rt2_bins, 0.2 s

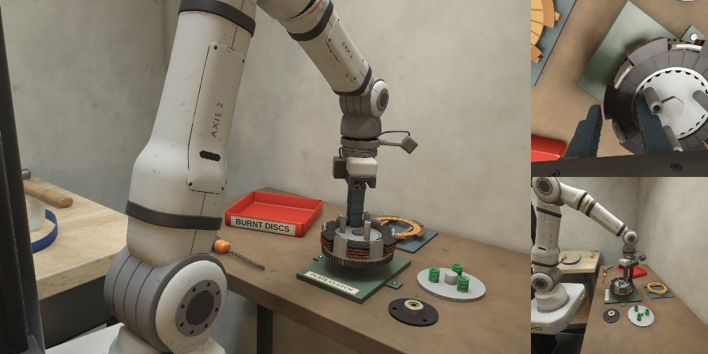R 486 72 88, -1 1 -100, -66 -75 0, 35. Camera -158 -445 384, 61 75 -26, 78 -63 2

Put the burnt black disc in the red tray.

0 128 128 127 128 127 128 174
